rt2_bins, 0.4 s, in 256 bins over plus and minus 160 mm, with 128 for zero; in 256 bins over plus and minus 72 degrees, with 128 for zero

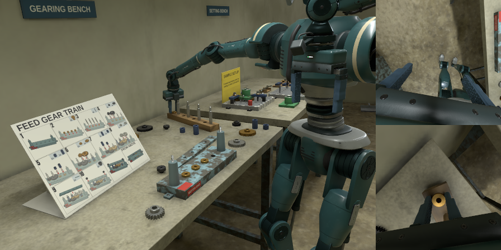R 242 -810 46, 0 -16 -99, -100 -2 0, 29. L 324 261 307, 0 0 -100, 0 -100 0, 110. Base. Camera 892 765 492, -40 -86 -30, -90 44 -6

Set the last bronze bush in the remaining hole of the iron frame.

0 128 129 144 128 128 128 254 128 128 128 128 128 128 0 128 128 128
